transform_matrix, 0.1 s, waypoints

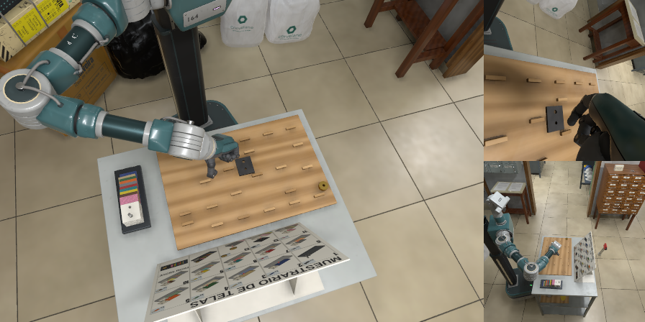R 461 -142 117, 34 -1 -94, -48 86 -18, 36, tips 15 12 111, 15 81 112, 6 44 74, -10 40 66, -22 39 59. Base. Camera 799 -317 946, -35 25 -90, 53 85 3
matrix: -0.809 -0.481 0.338 0.461 -0.513 0.859 -0.007 -0.142 -0.287 -0.179 -0.941 0.117; gripper: 0.036; thumb: 0.015 0.012 0.111; index: 0.015 0.081 0.112; middle: 0.006 0.044 0.074; ring: -0.010 0.040 0.066; little: -0.022 0.039 0.059
base: 0.000 0.000 0.000

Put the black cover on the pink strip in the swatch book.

matrix: -0.951 -0.205 0.230 0.466 -0.207 0.978 0.014 -0.102 -0.228 -0.035 -0.973 0.109; gripper: 0.035; thumb: 0.016 0.012 0.112; middle: 0.006 0.043 0.073; ring: -0.010 0.040 0.065; little: -0.021 0.039 0.059
